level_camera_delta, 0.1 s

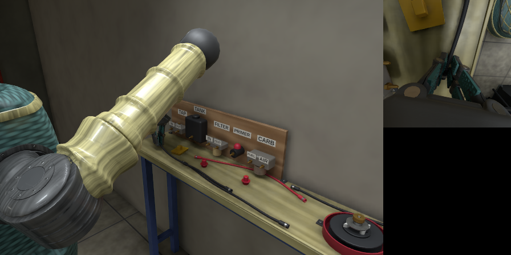R -165 523 1183, 0 100 0, -87 0 -49, 12. Camera 565, -1 36 93, 100 2 0

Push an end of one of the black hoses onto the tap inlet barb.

R500475500500516500488
